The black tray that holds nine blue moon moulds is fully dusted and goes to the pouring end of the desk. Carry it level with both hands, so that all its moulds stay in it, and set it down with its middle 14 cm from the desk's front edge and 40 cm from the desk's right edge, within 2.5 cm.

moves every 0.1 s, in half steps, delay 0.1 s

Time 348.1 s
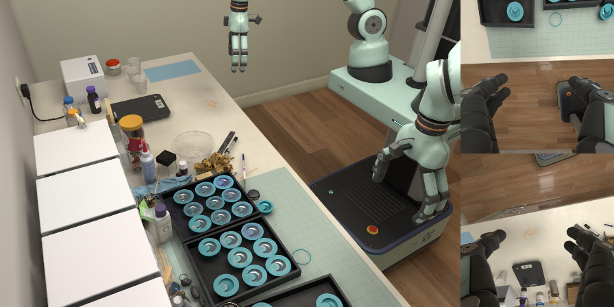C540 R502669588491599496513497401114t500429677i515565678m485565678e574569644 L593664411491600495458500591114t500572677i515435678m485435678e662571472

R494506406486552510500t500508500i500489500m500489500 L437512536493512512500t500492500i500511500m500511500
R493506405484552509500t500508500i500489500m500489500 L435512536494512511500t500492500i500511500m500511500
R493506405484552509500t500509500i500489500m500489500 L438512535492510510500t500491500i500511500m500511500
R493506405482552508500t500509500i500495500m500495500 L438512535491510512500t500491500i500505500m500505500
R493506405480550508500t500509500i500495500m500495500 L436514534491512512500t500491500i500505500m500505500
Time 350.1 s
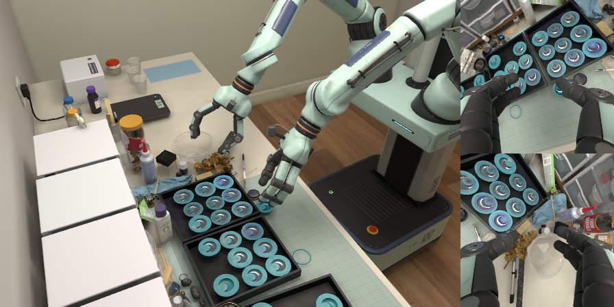C540 R482686487447581474417458536070t500453677i515545678m485545678e562593576 L521687438449582475493525597070t500547677i515455678m485455678e629583481

R465530463477526500500 L466526494492506505500
R469526475480522501500 L473522492493504506500
R472522483485516501500 L478516492494504504500
R483514487489510500500 L486512493
R487510495492508499500 L491508495497502501500
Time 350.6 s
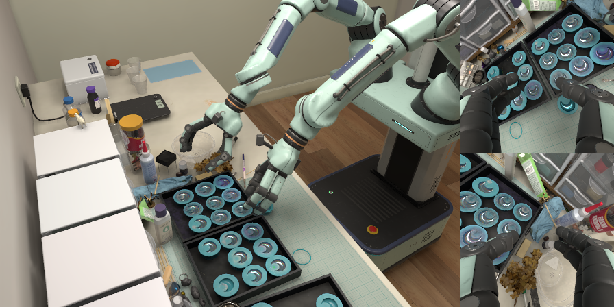C540 R474693479442576471426466559070t500453677i515545678m485545678e561605567 L513693436445579472497531595070t500547677i515455678m485455678e621589482

R494506498496504500500
L500500500499500502500
R500500500
hold
R498500499t500502500i500498500m500498500 L498500499t500499500i500502500m500502500
R489504496t500505500i500495500m500495500 L492504493t500495500i500505500m500505500
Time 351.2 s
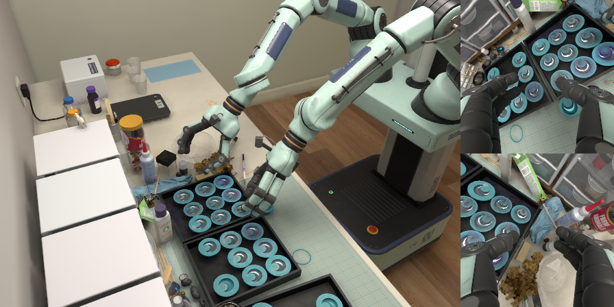C540 R473694478441575471428468562070t500453677i515545678m485545678e560607566 L512694436444578472497532595070t500547677i515455678m485455678e620590482

R478508492t500508500i500492500m500492500 L483508487t500492500i500508500m500508500
R467520486t500510500i500490500m500490500 L475518482t500489500i500510500m500510500
R461528483t500505500i500495500m500495500 L468526477t500495500i500505500m500505500
R467538486t500506500i500495500m500495500 L473534481t500495500i500505500m500505500
R476538489t500505499i500496499m500496499 L481536487t500495499i500504499m500504499
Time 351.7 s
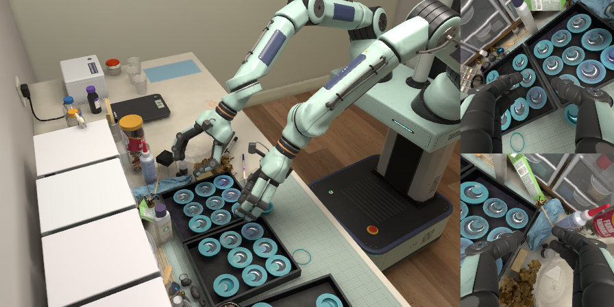C540 R466697476442576471428468562051t500462677i515536678m485536678e557616564 L507697432444578472497532595051t500538677i515464678m485464678e616597479

R487534495499498502500t500502500i500498500m500498500 L489532494t500499500i500502500m500502500
R493526497t500501500i500499500m500499500 L495526496t500498500i500502500m500502500
R498520499 L498520499i500501500m500501500
R500512500 L500510500t500499500i500501500m500501500
R500510500 L500504500i500499500m500499500
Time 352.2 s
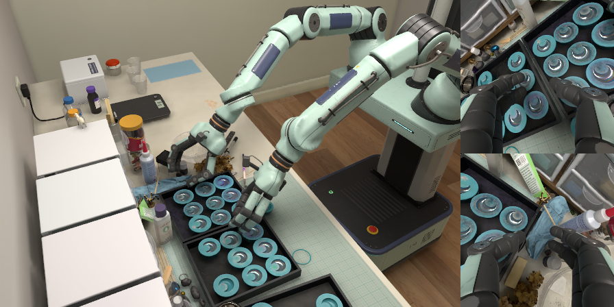C540 R463705474441575470428468561045t500466677i515533678m485533678e555625562 L504705430444578472497532595045t500534677i515467678m485467678e613604477

hold
Rt500498500
Rt500497501
hold
Rt500496501 L500504500
R499510502 L500508500
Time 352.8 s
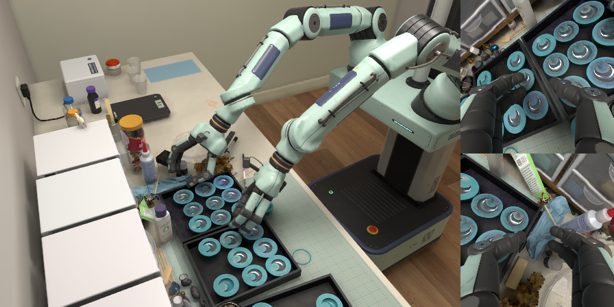C540 R463706474441575470427468561044t500467676i515533678m485533678e555625561 L504706430444578472497532595045t500534677i515467678m485467678e612604477

L494508500e499508497
Rt500496501 L487502500e495512496
L483500500e493514497
Rt500495501 L481500499e492514499
L482500497e492514499
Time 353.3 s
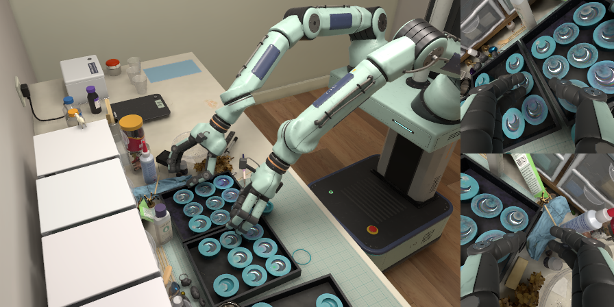C540 R463706474441575469427468561044t500467676i515533678m485533678e555626562 L501707430444578472497532595045t500534677i515467678m485467678e611606477

R499508502 L485500499e494510500
R501502503t500495502 L496500499e501504498
R502494501 L506502496t500501500e505498498
R508498496 L511506493e505496498
R511504493t500499500 L512510496e501498496
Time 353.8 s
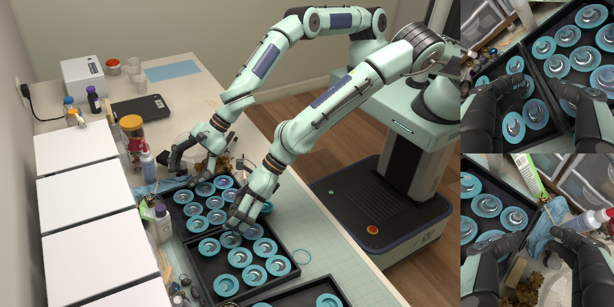C540 R463705474442575470427468561048t500462678i515533678m485533678e555625562 L500707429444578472497532595045t500534677i515467678m485467678e611608476

R508508495t500502499 L511514500e501500498
R504508495t500503499 L508516501e497502501
R500508496t500503499 Le497502501
R495504492 Lm500501500
R490502488t500501500 L503508499
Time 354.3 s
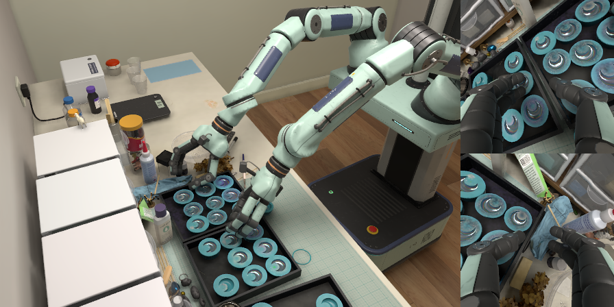C540 R464707472441575470428468561045t500465677i515533678m485533678e556626560 L502709429443577472497532595046t500535676i515467678m485466678e611608476

R489500485
R490500488 Lm500502500
R493500491
R496500499 L501506498
R500502506t500499500 L501504498m500503500
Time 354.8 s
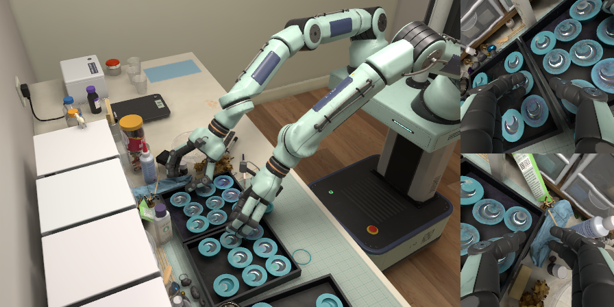C540 R462707469442575470428468561044t500466677i515533678m485533678e556633558 L502709429443577472497532595046t500535676i515467678m485466678e611608476

R502504511 L499502497t500500501
R502508511 L499500497
R502508507
R498506506 L501500496t500499500
R495504509 L505500491
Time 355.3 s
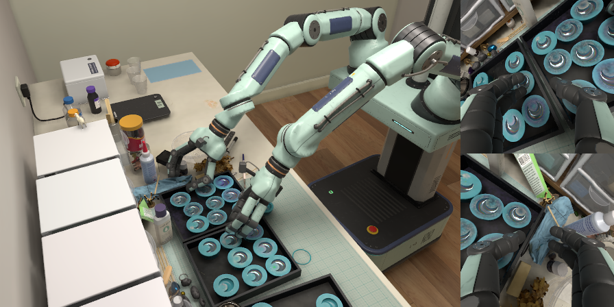C540 R462708472441575470428468561045t500466677i515533678m485533678e555630559 L502709429444578472497532595046t500536677i515467678m485468678e611608476

R489502513 L510502485t500498499
R485502518 L515502482
R483502522t500503500 L517504478t500495499m500499500
Rt500506499 L516504480t500492498
R488506515t500510499 Lt500490498
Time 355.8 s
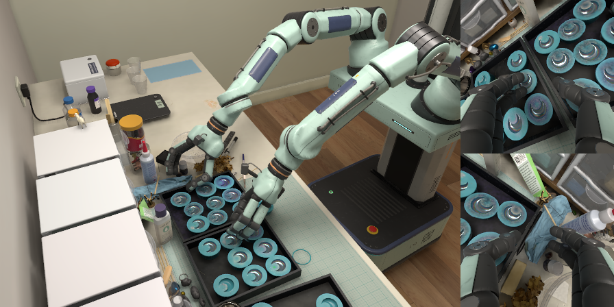C540 R461708474442575469427469561054t500457678i515533678m485533678e554629561 L503708427443577473496531595052t500541678i515467678m485468678e612608474

Rt500513498 Lt500488498m500499500
Rt500515498 Lt500486497
Rt500517498 Lt500485497
Rt500518497 Lt500484497
Rt500519497 Lt500483496
R486502514504502501500t500519496 L513502483t500482496
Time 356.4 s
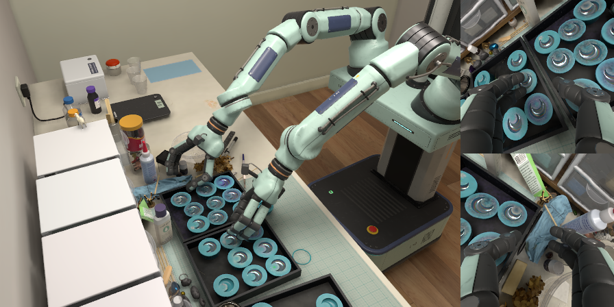C540 R461708473442575469427469561052t500459678i515533678m485533678e554629561 L503709427443577473496531595051t500540678i515467678m485467678e613608474

R486496516t500520496 L513496481500500496500t500481496
R486484516506502500500t500521496 L513486481t500481496
R486470516508500501500t500522495 L515472482500500496500t500480495
R487454517t500523495 L518458485500500496500
R490444520506502502500t500524494 L522448487500500496500t500480494
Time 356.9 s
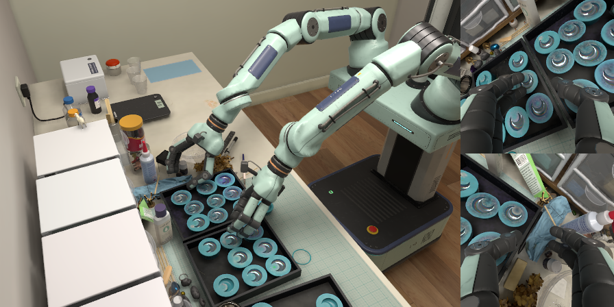C540 R462705473444577471426469560051t500459678i515533678m485533678e554629561 L503705427444579474496529596049t500538677i515467678m485467678e614607473

R497440525t500525494 L529446490t500479494
R504440529t500526493 L536444494499502497500t500479494
R510442531t500527493 L542446496t500479494
R511450534t500527493 L544454495t500479494
R505464532t500526493 L541466492t500478494
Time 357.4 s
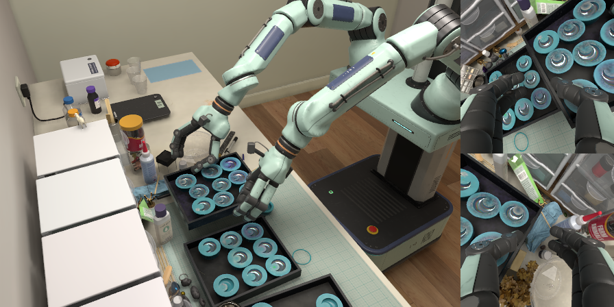C540 R467691475444578471426469560048t500462677i515533678m485533678e557616564 L508692430444579475497528596048t500537677i515467678m485467678e620597474

R498474529504502501500t500526492e498472523 L536476490t500478493
R490482526t500527492 L528484487t500478493
R485490524 Lt500478493
Rt500527492
Lt500478493
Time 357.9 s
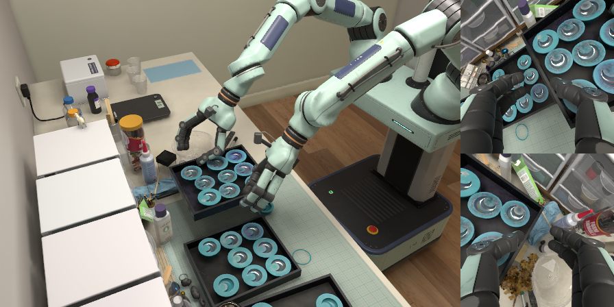C540 R471687477444578472426469560047t500464677i515533678m485533678e558608567 L511688432444579475497528596046t500536677i515467678m485467678e624591476

hold
Rt500527491
Lt500477493
hold
Lt500477492
R478494524 L520496480
R482492530 L523494485
R485486541 L526488495e518486496
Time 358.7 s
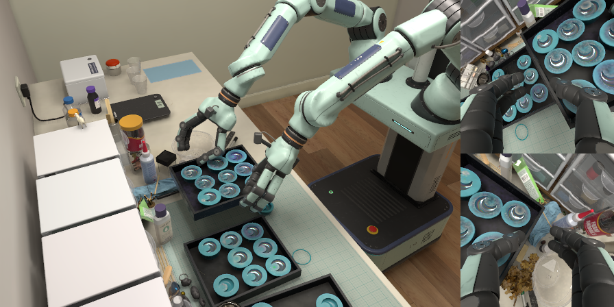C540 R471687477444578472426469560045t500465676i515533678m485533678e558608567 L511688433444579475497528596045t500535677i515467678m485467678e624591476

R485482556 L526486510
R482482572 L524484526
R477482590 L517484545
R471484607 L512486560498500495500
R466484620 L507486573
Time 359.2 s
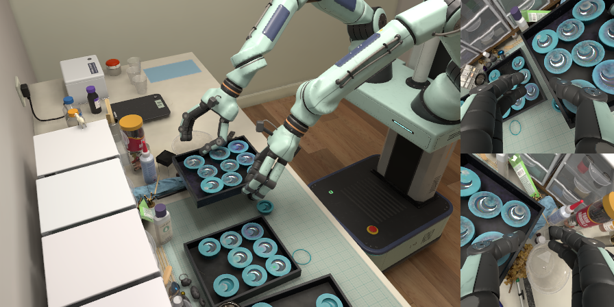C540 R472684487444578471426469560045t500465676i515533678m485533678e559598575 L512684443444579475497528596045t500534676i515467678m485467678e625585482

R463488629 L502488580
R461490633504504501500 L499490583
R459492632 L498494585497502497500
R460492630 L496496584t500478493
R459494632 L495498583
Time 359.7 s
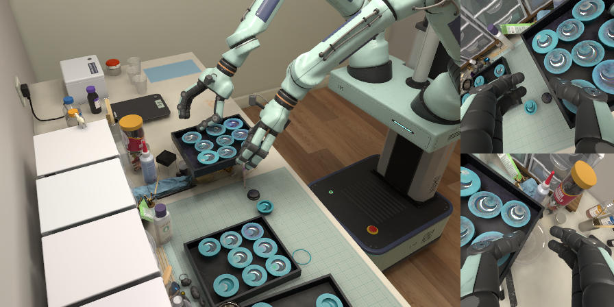C540 R468681513444578471426469560045t500465676i515533678m485533678e559586593 L508682469444579476497528596045t500534676i515467678m485467678e621579501

R459496632501504503500e491480580 L493498583t500479493
R457498631e491484580 L493500583e489496558
R458498630504504501500e493488576 L493502583e490500554
R460498630e494490574 L493502583
R460500630e495494575 L492504585
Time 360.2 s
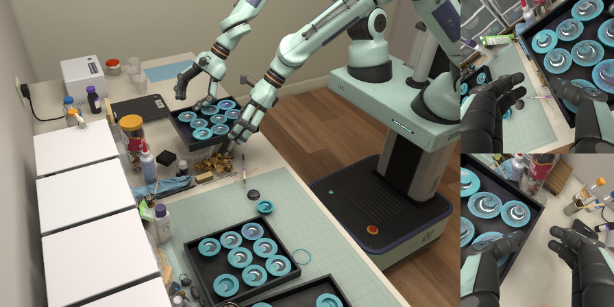C540 R463681541444578471427470561045t500465676i515533678m485533678e558580612 L502681496444579476498528596045t500534676i515467678m485467678e616578520

R459502632503504503500e495498575 L490506584497502497500
R460504630t500527492 L490508584
R460504630 L490510584
R458504630 L488512583
R460508630 L488514583498502495500t500479494
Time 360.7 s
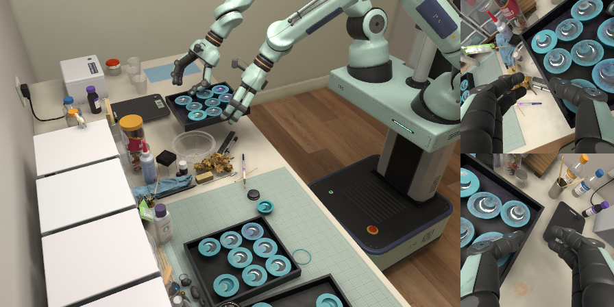C540 R457682568444578472427470561045t500465677i515533678m485533678e557580630 L496683524444579476498528596045t500534676i515467678m485467678e612582538

R461510628503504503500 L488516583
R461512628 L486518582
R459514626 L486520584
R458518625 L484524584t500478493
R458520623 L484530582
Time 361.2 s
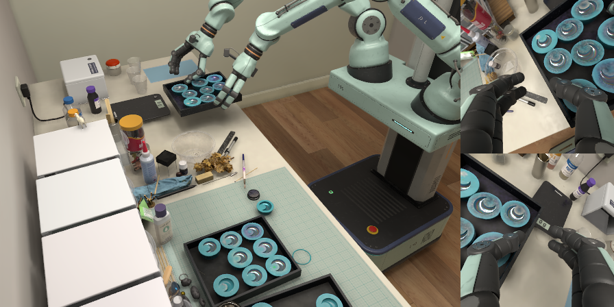C540 R450686596444578472428470562045t500466677i515533678m485533678e556584648 L490687551445580476499528596046t500535677i515467678m485467678e607592554

R460524619503504503500 L483534579
R460526613 L483536573e479560535
R462528603t500526492 L485536563e479558526
R463530593 L486538550
R464530580 L489538541
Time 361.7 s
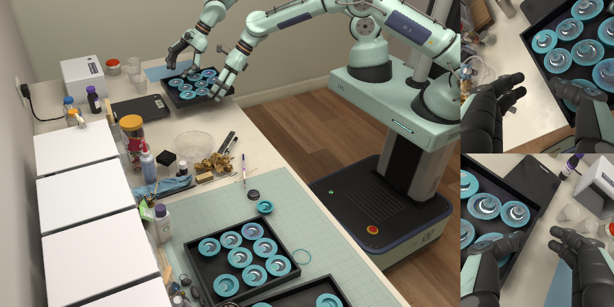C540 R443694620444579473428470563045t500466677i515533678m485533678e554595665 L483695575445580476499528596046t500535677i515467678m485467678e601609566

R465530570e490550539 L490540528
R469526559e491544531 L492538516
R471524549 L495534507
R473518537 L498528499t500477492
R478512530 L502522490
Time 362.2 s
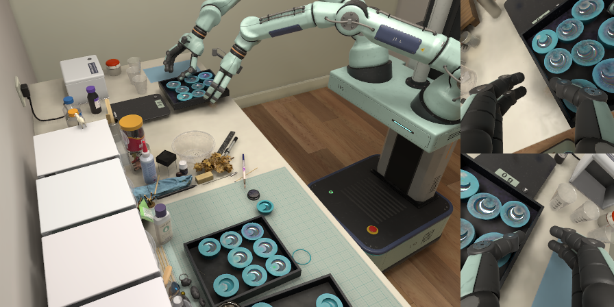C540 R439704631444579473428471563045t500466677i515533678m485533678e552606673 L478704586445580476499528596046t500535677i515467678m485467678e597626571

R481506527t500525492 L505518487
R484506526 L506516485
R485508524 L508518484
R485508524 L508518484
R485502524 L508514484497502497500
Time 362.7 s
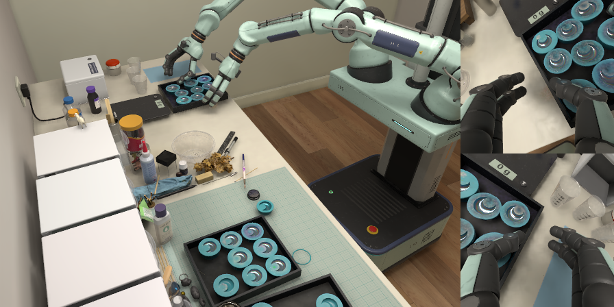C540 R438708632444579473428471563045t500466677i515533678m485533678e550609673 L477708587444580476499528596046t500535677i515467678m485467678e596631572

hold
hold
R490498515t500524492i500501500m500501500 L506504489497502497500t500478492i500499500m500498500
R493500508t500520493i500504500m500504500 L504504495t500482493i500496500m500495500
R496500500t500514494i500508500m500508500 L503502499t500488495i500492500m500492500
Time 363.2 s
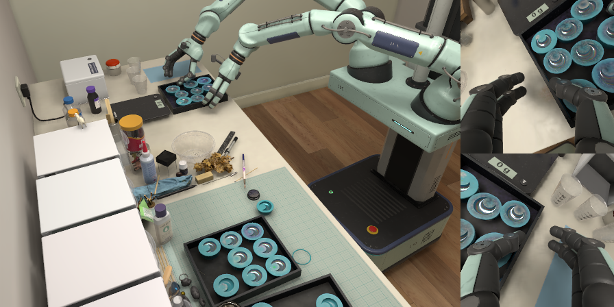C540 R438709631444578473428470563044t500467676i515533678m485533678e550609673 L477710587444579476499528596045t500534676i515466678m485467678e596632572

R497498497t500507496i500511500m500511500 L501500503t500495496i500490500m500490500
R499496497t500502498i500509500m500509500 L501496503t500500498i500491500m500491500
R499492497t500497500 L499492502t500503499
R498488499t500494501 L499486502t500506500
R500482500t500491502 L500480500t500508501
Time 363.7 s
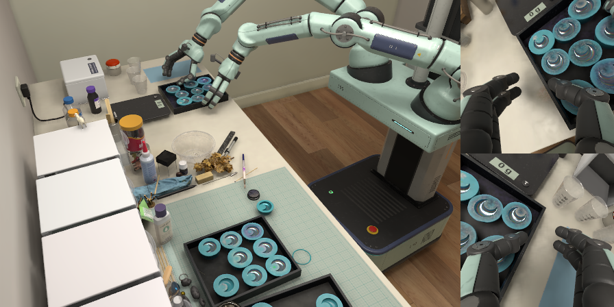C540 R438709630443578474429468563052t500470673i515544678m485544678e549607670 L477710588445580475500529596054t500532673i515455678m485455678e595635572

R502466501t500487502 L502464501t500511503
R506448502t500488502 L505450498t500510503
R515436506 L515438495t500507502
R528432510t500496501 L522432491
R539436517 L531434490t500502500
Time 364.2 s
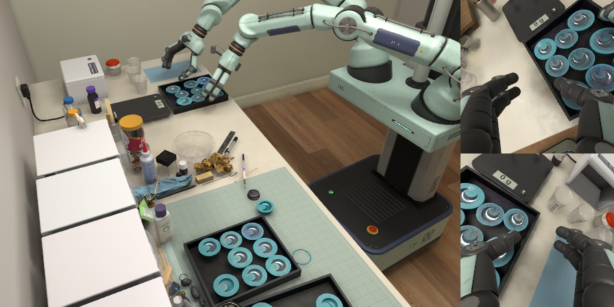C540 R439699631442578475429468563068t500455676i515545678m485545678e553601671 L478700588445580476500529596068t500545676i515455678m485455678e597627572

R542446518t500499500 L537446486
R537462516 L535462487
R527476512 L526476488
R515490506 L515488495
hold
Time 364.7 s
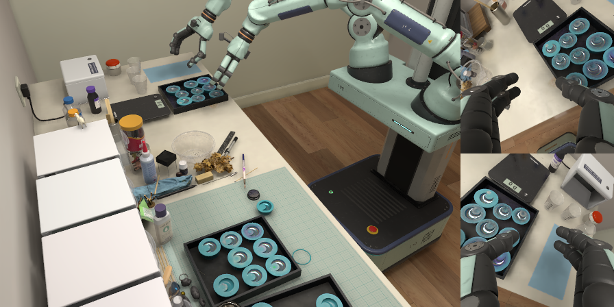C540 R449687635442578475429468563070t500453677i515545678m485545678e564590674 L486687585445580476500529596070t500547676i515455678m485455678e604608571

hold
hold
L501500498
R500498500
hold
